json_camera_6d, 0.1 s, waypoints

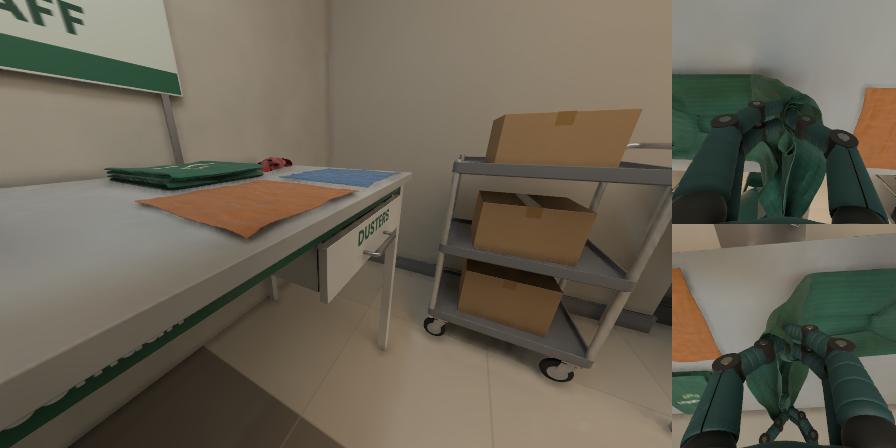R -265 -114 25, -12 91 40, -51 29 -81, 0, tips 0 -6 143, 12 7 145, -12 8 145. L -433 -150 119, -13 90 41, 51 -29 81, 0, tips 0 8 143, 12 -9 145, -12 -8 145. Base. Head -34 20. Camera 900, 0 -94 -34
{"right": {"position": [-0.265, -0.114, 0.025], "rotation": [0.849, 0.307, -0.429, -0.513, 0.288, -0.809], "gripper": 0.000, "thumb": [0.000, -0.006, 0.143], "index": [0.012, 0.007, 0.145], "middle": [-0.012, 0.008, 0.145]}, "left": {"position": [-0.433, -0.150, 0.119], "rotation": [-0.850, -0.311, 0.426, 0.512, -0.294, 0.807], "gripper": 0.000, "thumb": [0.000, 0.008, 0.143], "index": [0.012, -0.009, 0.145], "middle": [-0.012, -0.008, 0.145]}, "base": [0.000, 0.000, 0.000], "head": [-0.598, 0.350]}

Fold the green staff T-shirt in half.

{"right": {"position": [-0.265, -0.113, 0.025], "rotation": [0.849, 0.304, -0.432, -0.514, 0.288, -0.808], "gripper": 0.000, "thumb": [0.000, 0.013, 0.132], "index": [0.012, -0.008, 0.137], "middle": [-0.012, -0.008, 0.137]}, "left": {"position": [-0.432, -0.150, 0.120], "rotation": [-0.849, -0.311, 0.426, 0.512, -0.294, 0.807], "gripper": 0.000, "thumb": [0.000, -0.011, 0.132], "index": [0.012, 0.007, 0.138], "middle": [-0.012, 0.007, 0.137]}, "base": [-0.003, 0.008, 0.000], "head": [-0.583, 0.357]}
